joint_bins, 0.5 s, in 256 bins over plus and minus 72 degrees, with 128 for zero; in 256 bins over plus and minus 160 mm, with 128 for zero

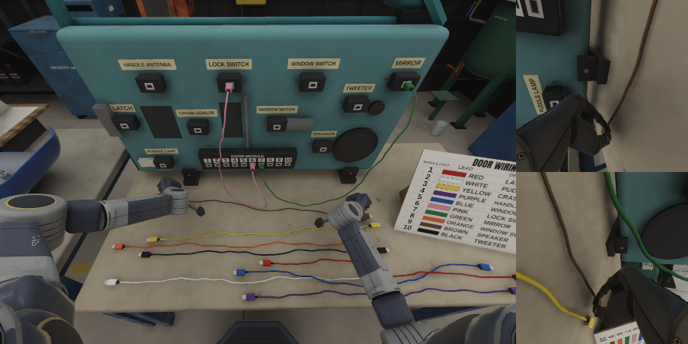R joints 57 19 -68 79 -35 -62 15, 513 -389 30, -7 -70 -71, 99 -10 0, 4, tips 15 32 124, 17 58 126, 7 44 63, -10 42 57, -22 42 52. L joints 40 69 -125 68 12 -61 60, 587 370 29, 5 71 -71, -100 7 0, 4, tips 15 -32 124, 16 -59 126, 6 -44 63, -10 -41 57, -22 -41 51. Torso joints 591. Base. Head 0 48. Camera 114 0 711, 67 0 -75, 0 -100 0

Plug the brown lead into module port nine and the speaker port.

165 89 127 156 112 143 90 0 129 128 128 128 128 128 128 128 128 127 129 127 128 129 127 156 130 117 175 111 104 134 0 128 128 128 128 128 128 128 128 128 128 128 128 128 128 128 127 128 128 128 128 128
